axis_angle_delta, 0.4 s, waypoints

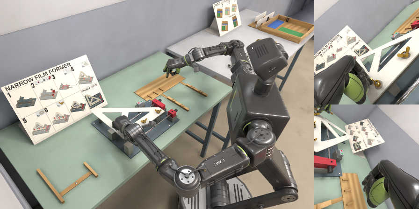R 434 -335 173, 34 -11 -93, 92 26 31, 0, tips 21 44 81, 17 48 125, 6 44 75, -10 40 66, -22 39 60. L 618 61 93, 21 -27 -94, -56 75 -34, 0, tips 21 -42 81, 20 -35 119, 6 -43 75, -10 -40 66, -22 -39 60. Base. Camera 389 833 980, 6 -74 -67, -99 -12 5

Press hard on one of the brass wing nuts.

right position: 0.0 -0.4 -0.2; rotation: 0.98 0.18 -0.02 0.2; thumb: 0.0 0.0 0.0; index: -0.1 0.1 0.0; middle: 0.0 0.0 0.0; ring: 0.0 0.0 0.0; little: 0.0 0.0 0.0
left position: -1.1 1.5 1.8; rotation: -0.78 -0.26 -0.57 0.5; thumb: 0.1 -0.3 0.0; index: -0.5 -3.1 0.9; middle: 0.0 0.0 0.1; ring: 0.0 0.1 0.1; little: 0.0 0.0 0.0
base: 0.0 -0.1 -0.3
